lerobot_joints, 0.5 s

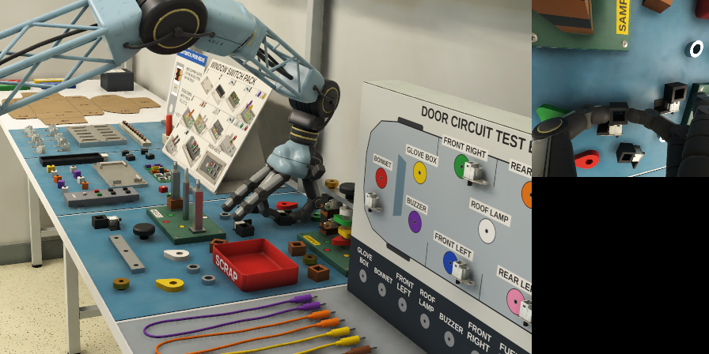R joints 19 62 37 68 -31 73 -153, 842 9 11, -22 3 -97, -96 16 22, 22, tips 0 -26 157, 30 118 163, 0 19 157, -30 118 162. Torso joints 449. Base. Camera -37 -1268 564, 52 80 -28, 84 -54 4
{"j1.pos": 19.1, "j2.pos": 61.9, "j3.pos": 37.3, "j4.pos": 68.4, "j5.pos": -31.0, "j6.pos": 72.8, "j7.pos": -152.6, "grip.pos": 15, "thumb_x.pos": 0.0, "thumb_y.pos": -26.4, "thumb_z.pos": 157.3, "index_x.pos": 30.3, "index_y.pos": 118.0, "index_z.pos": 162.6, "middle_x.pos": 0.0, "middle_y.pos": 19.0, "middle_z.pos": 157.4, "ring_x.pos": -30.3, "ring_y.pos": 118.2, "ring_z.pos": 162.5, "t1.pos": 448.6, "forward.pos": 0.0, "left.pos": 0.0, "turn_left.pos": 0.0}

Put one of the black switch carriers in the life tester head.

{"j1.pos": 19.8, "j2.pos": 59.1, "j3.pos": 37.2, "j4.pos": 70.6, "j5.pos": -28.0, "j6.pos": 72.3, "j7.pos": -146.1, "grip.pos": 5, "thumb_x.pos": 0.0, "thumb_y.pos": -12.4, "thumb_z.pos": 150.7, "index_x.pos": 30.3, "index_y.pos": 102.9, "index_z.pos": 172.8, "middle_x.pos": 0.0, "middle_y.pos": -1.4, "middle_z.pos": 148.4, "ring_x.pos": -30.3, "ring_y.pos": 103.2, "ring_z.pos": 172.7, "t1.pos": 448.6, "forward.pos": 0.1, "left.pos": 0.0, "turn_left.pos": 0.0}
